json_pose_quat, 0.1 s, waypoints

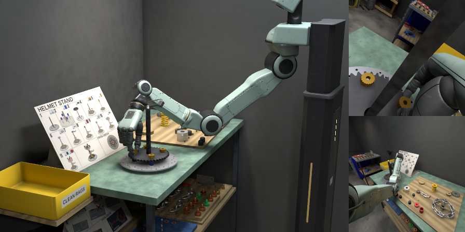R 503 541 66, -9 4 -100, -2 100 4, 8, tips 18 37 148, 21 76 150, 8 53 81, -13 49 72. Camera -607 2163 763, 47 -84 -27, -87 -49 0
{"arm": {"position": [0.503, 0.541, 0.066], "rotation": [0.045, 0.012, -0.999, -0.019], "gripper": 0.008, "thumb": [0.018, 0.037, 0.148], "index": [0.021, 0.076, 0.150], "middle": [0.008, 0.053, 0.081], "ring": [-0.013, 0.049, 0.072]}}

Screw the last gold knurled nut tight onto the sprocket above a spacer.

{"arm": {"rotation": [0.047, 0.076, -0.996, -0.016], "gripper": 0.009, "index": [0.021, 0.076, 0.149], "middle": [0.008, 0.053, 0.083], "ring": [-0.013, 0.049, 0.073]}}
